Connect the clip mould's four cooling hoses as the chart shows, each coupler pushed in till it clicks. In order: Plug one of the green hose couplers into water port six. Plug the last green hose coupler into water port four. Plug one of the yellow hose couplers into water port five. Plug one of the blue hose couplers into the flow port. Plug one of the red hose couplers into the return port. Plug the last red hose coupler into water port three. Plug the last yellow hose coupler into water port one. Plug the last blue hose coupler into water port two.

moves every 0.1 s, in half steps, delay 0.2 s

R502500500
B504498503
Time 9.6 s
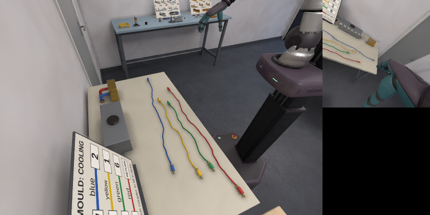C545 R576573480500600500400500492096t515488623i521606624m504606625r487607622l472604602e650477427

B513494510
R498500500 B526488520
B538483530
B549478539
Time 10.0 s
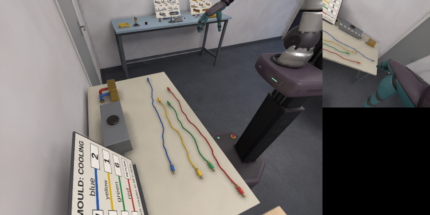C545 R570573479500600500401500490096t515488623i521606624m504606625r487607622l472604602e645477428

B556476544
B560474547
B559475547
B556476544
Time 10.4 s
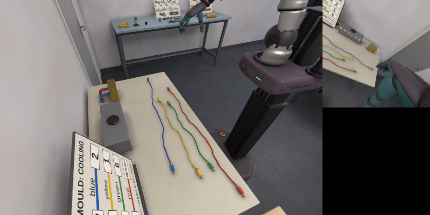C545 R540573474500600500402500478096t515488623i521606624m504606625r487607622l472604602e621477432

B549479538
B539483531
B527488522
B513494511
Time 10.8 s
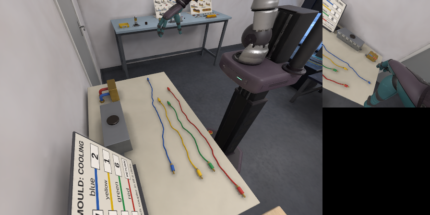C545 R512573466500600500406500467096t515488623i521606624m504606625r487607622l472604602e598477433

hold
hold
hold
hold
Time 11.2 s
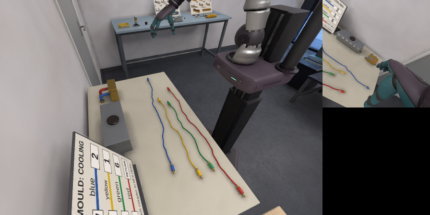C545 R509573464500600500406500465096t515488623i521606624m504606625r487607622l472604602e595477433

hold
hold
hold
hold
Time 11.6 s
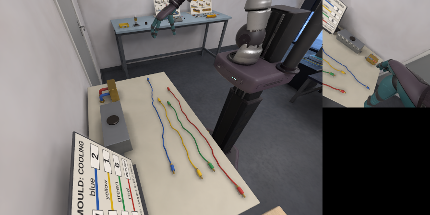C545 R508573464500600500406500465096t515488623i521606624m504606625r487607622l472604602e595477433

hold
Ri501500500r500487501l500497502
Ri502500500m501500500r500460494l502476507
Ri502500500m502500500r502440468l506444494
Rm502500500r503450451l507440465
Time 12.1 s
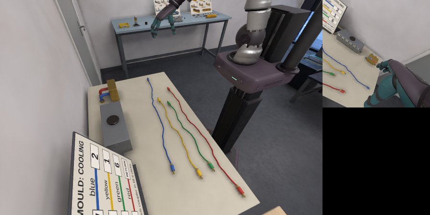C545 R508573464500600500406500465096t515488623i522605624m504606625r487589622l472597606e595477433

Rr503477455l504464454
Rl501492468
Rl500501486
Rt500502501i500497501m500498500r500500497
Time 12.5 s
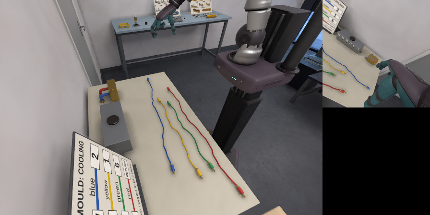C545 R508573464500600500406500465096t515488623i523606624m506606625r490540569l478538565e595477433

R502506494500502500500t500512501i500485501m500488500l501500497
R504516489500504500500t500511501
R505524481500512500500t500513501i501489500m500488500
R506526479500520500500t500512500i501490500m500488500
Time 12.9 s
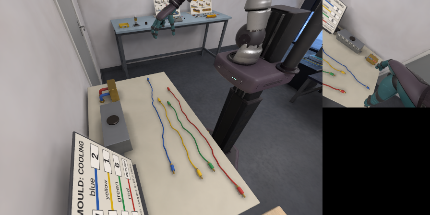C545 R508574463500600500406500466082t515498624i523592626m506597625r490540567l479539560e595477433

R507528475500530500500t500512500i500489500m500488500
R508532473500536500500t500511500i500489500m500488500
R509536471500542500500t500511500i500488500m500488500
R507538471500548500500t500510500i500488500m500488500
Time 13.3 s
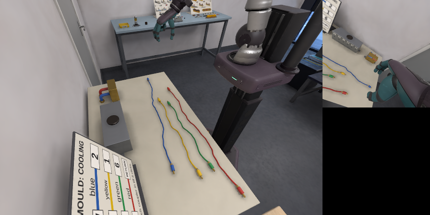C545 R509578460500600500402500478054t515511625i524580626m506582625r490540566l479539560e596476431

R507538471500550500500t500509500i500494500m500489500
R508540469500552500500t500509500i500495500m500495500
R509536471502550501500t500503500m500496500
R508534473502546501500t500501500m500499500
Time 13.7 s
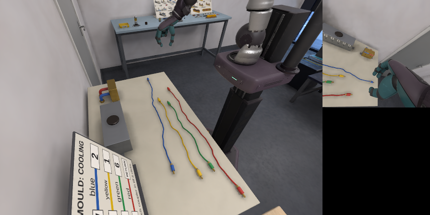C545 R510584455501600500400501504031t515523625i524569626m506569625r490540566l479539560e598476428

R507530477502540501500t501509497i499494498m500494498r500501498l500500499
R505526481500534500500t500502500i500499500m500499500r500500499l500500499
R502520484499530502500i500501500l500501500
R502518484499528502500t499497501r500500501l500500501
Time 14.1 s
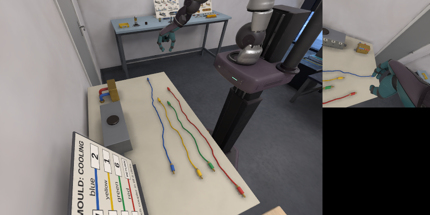C545 R511589451501600500404501527020t516529623i523564625m506565624r490540565l479539559e598476426

R501516485499526502500
R504518484500526500500
R503518486500526500500
R503520486500528500500
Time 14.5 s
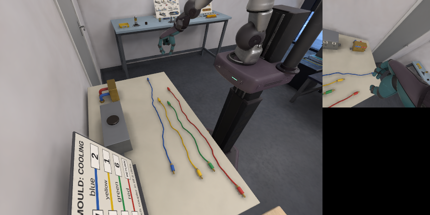C545 R512592449500600500408501540025t515527624i524567625m506566625r490540566l479539560e595476422

R504520484500530500500
R505524481500538500500
R505528476502544501500
R506532474502550501500
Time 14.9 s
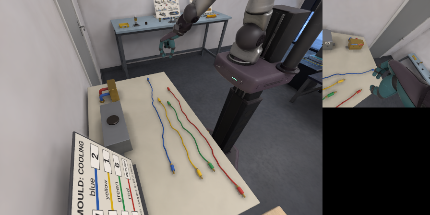C545 R512596446501600499416501554025t515527624i524567625m506566625r490540566l479539560e590477413

R504534474501552503500
R506534472501552503500
R506536472501552503500
R508536473500552500500
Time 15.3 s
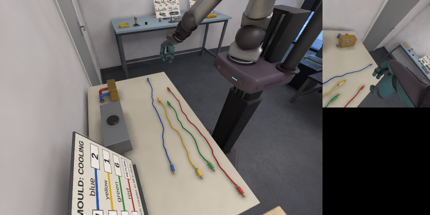C545 R513601442500600500433500574025t515527624i524567625m506566625r490540566l479539560e584483396

R508538473500552500500
R507538475498552499500
R507538475500552500500
R507538475500552500500
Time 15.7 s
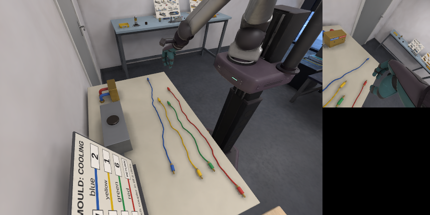C545 R514607438500600500456500590025t515527624i524567625m506566625r490540566l479539560e579489384

R508538473500552500500
R508538473498552499500e463538469
R507540475498552499500e461538472
R507540475498552499500e460538476
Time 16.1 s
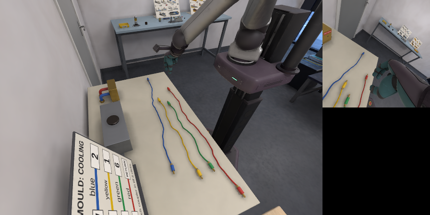C545 R514613433499600500483500598025t515527624i524567625m506566625r490540566l479539560e573496376

R507540475500552500500
R507540475500552500500
R508540473501552498500
R507540475498552499500
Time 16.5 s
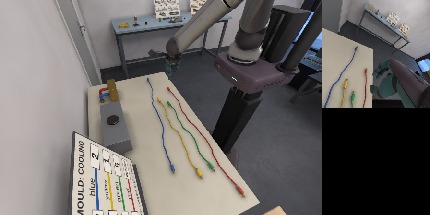C545 R515619429499600500511500599025t515527624i524567625m506566625r490540566l479539560e567502372

R507540475498552499500
R507542477498552499500
R507542475498550499500
R507544475498552499500
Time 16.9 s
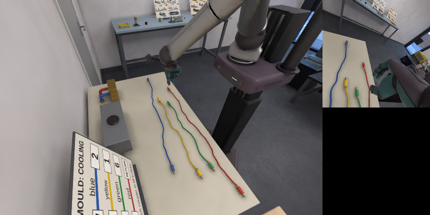C545 R516625425500600500538500593025t515527624i524567625m506566625r490540566l479539560e561509369

R507544475498552499500
R507546475500552500500
R507546477500552500500
R507548477500550500500
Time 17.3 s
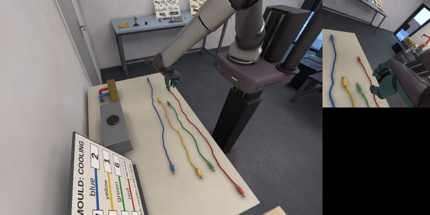C545 R517632421500600500562500579025t515527624i524567625m506566625r490540566l479539560e555516368

R506548479498546499500
R505546482498542499500
R506546485498534499500
R504546489500526500500
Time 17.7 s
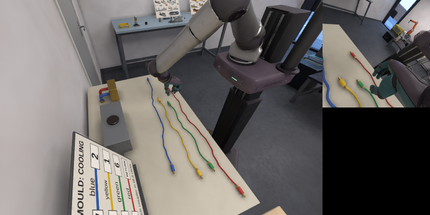C545 R518640417500600500580500561025t515527624i524567625m506566625r490540566l479539560e549522369

R503542493
R503530497500508500500
R503516499
hold
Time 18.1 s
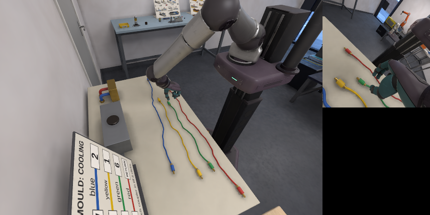C545 R518646415500600501586500551025t515527624i524567625m506566625r490540566l479539560e545528369

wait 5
R502498505
hold
hold
R501498503
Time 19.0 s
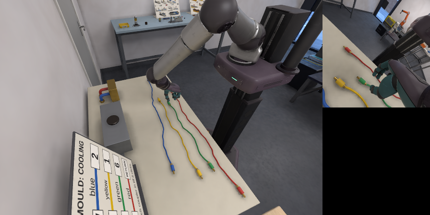C545 R519647415500600500586500551025t515527624i524567625m506566625r490540566l479539560e545528369

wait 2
R497514507500504500500
R491528514498510499500
R489542517498516499500
R487548517497520501500
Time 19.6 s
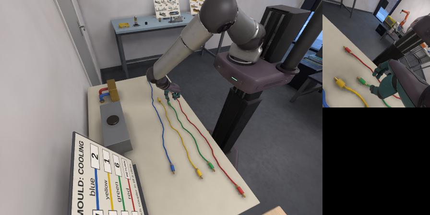C545 R518649416500600500587500549025t515527624i524567625m506566625r490540566l479539560e543530370

R491552514499518502500
R495552509
R498544506500506500500
R500536504
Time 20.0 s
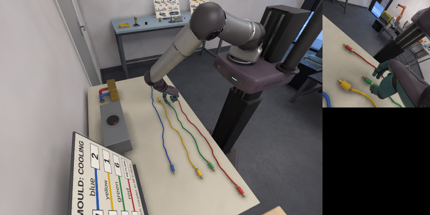C545 R516656418500600500591500541025t515527624i524567625m506566625r490540566l479539560e538536372

hold
hold
R502504501
hold
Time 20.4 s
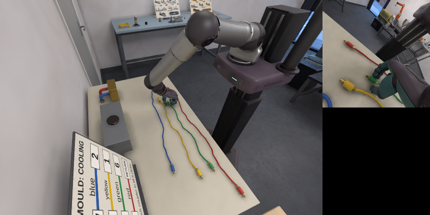C545 R516660418500600500592500540025t515527624i524567625m506566625r490540566l479539560e536540373

hold
Rt500505500i500495500m500495500
hold
Rt500506500i500495500m500495500
Rt500506500i500495500m500495500
Rt500506500i500495500m500495500
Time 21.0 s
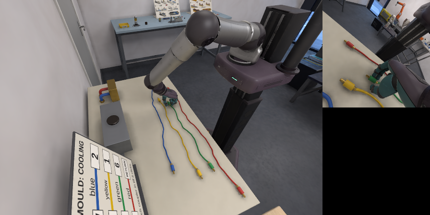C545 R516660418500600500592501540018t515528625i524562625m506562625r490540566l479539560e536539373

Rt500507500i500495500m500495500
Rt500509499i500495500m500495500
Rt500510499i500494500m500495500
Rt500507498i500498499m500499499
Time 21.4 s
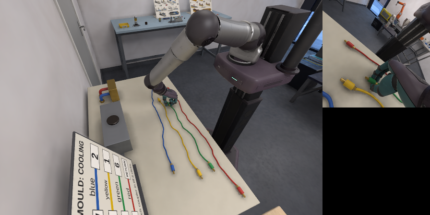C545 R516660418499600500592501540011t515530626i524557626m506556626r490540566l479539560e536539373

Rt501515496i499495498m500496498r500500499l500500499
Rt502525492i497490496m500491495r500500497l501500497
Rt503530489i497487495m499488494
R504498501r500500497l501500497
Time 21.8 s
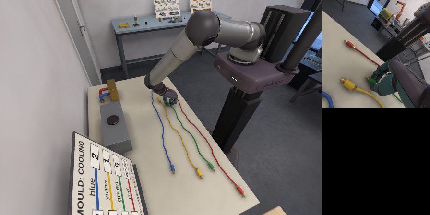C545 R516660418499600500592501540009t515531626i524556626m507554625r490540565l479539559e536539373

R503484503m499489495r500500497l501500497
R496464500
R484442498500496500500t503528490r500500497l500500498
R472434494500488500500r500500497l500500498
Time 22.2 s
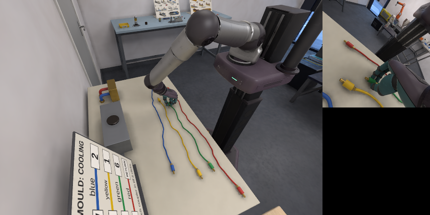C545 R516659418500600500592500540007t514532625i525555626m507554626r491540561l480539555e537538373

R462436492500476500500
R457446490500466500500r499501498l500501498
R453456488500458500500
R455466489500452500500
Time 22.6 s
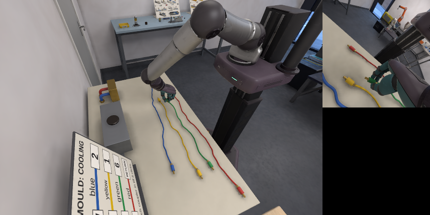C545 R511649417500600500587500549007t515533625i525555626m507555626r491540558l479539553e540532372

R457474490500450500500r500501499l500501499
R459480491500448500500
R460484491500448500500
R462488492500450500500r500501499l500501499
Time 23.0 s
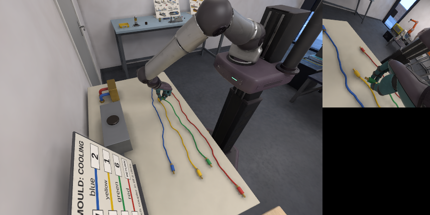C545 R504644415500600500572500569007t515533625i525555626m507555626r490541557l478541552e543530369

R464490493500450500500
R465492495499450502500
R467494496499448502500
R470496495499448502500
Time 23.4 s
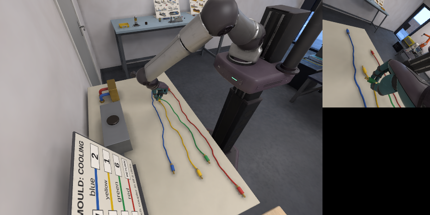C545 R498643413501600499551500586007t515533625i525555626m507555626r490542556l478542551e546530367

R470496495502450501500
R470498495502450501500
R470498495502450501500
R472500496499450502500
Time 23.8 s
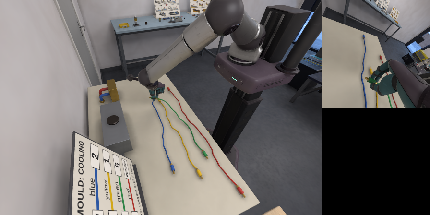C545 R493642412500600500526500597007t515533625i525555626m507555626r490542556l478542551e548529365

R474500496499450502500
R474502496500450500500
R475502497500452500500
R477504498500456500500
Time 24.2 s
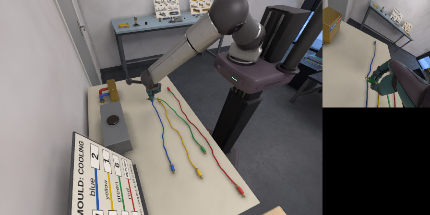C545 R488643411500600500499500600007t515533625i525555626m507555626r490542556l478542551e550528364

R477504498499462502500
R477506498499468502500
R476508495500478500500
R480508497500486500500
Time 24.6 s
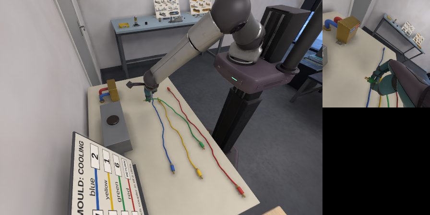C545 R484643411500600500478500597007t515533625i525556626m507555626r490542556l478542551e551527364

R485506499
hold
hold
hold
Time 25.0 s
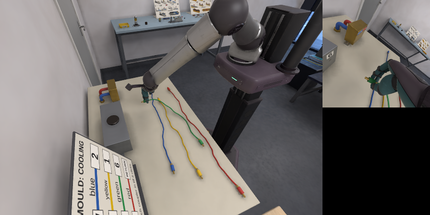C545 R482645410500600500472500596007t515533625i525556626m507555626r490542556l478542551e549528364

R486500497
R471504491500502500500
R454510485501504498500
R443516482501506498500
R432520481501506498500
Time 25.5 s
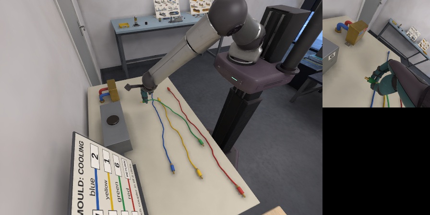C545 R479645409500600500472500596007t515533625i525556626m507555626r490542556l478542551e548530365

R425520478501506498500e455550523
R428518477
R431514478
R443508482
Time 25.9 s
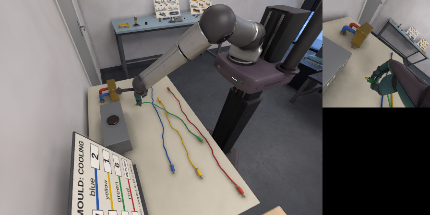C545 R469648406501600501475500597007t515533625i525556626m507555626r490542556l478542551e541537367

R453504484
R462502488497500501500
R469500490
R475500493
